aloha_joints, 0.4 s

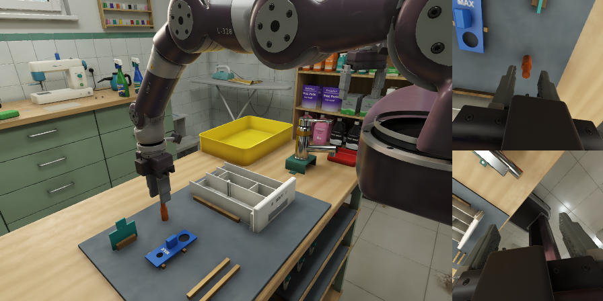R joints 35 4 21 132 1 23 4, 267 -333 307, 1 0 -100, -65 -76 -1, 94. L joints -1 88 -16 66 0 42 90, 585 183 93, -1 0 -100, 100 -1 -1, 36. Torso joints 876. Base. Camera 59 506 473, 61 -69 -40, -76 -65 -3
[-0.011, 1.544, -0.280, 1.158, -0.001, 0.726, 1.576, 0.39, 0.618, 0.073, 0.366, 2.299, 0.020, 0.394, 0.073, 1.00, 0.876, 0.000, 0.000, 0.000]

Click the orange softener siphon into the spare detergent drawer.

[-0.017, 1.611, -0.265, 1.093, -0.002, 0.701, 1.583, 0.39, 0.618, 0.072, 0.366, 2.300, 0.020, 0.394, 0.072, 1.00, 0.876, 0.000, 0.000, 0.000]
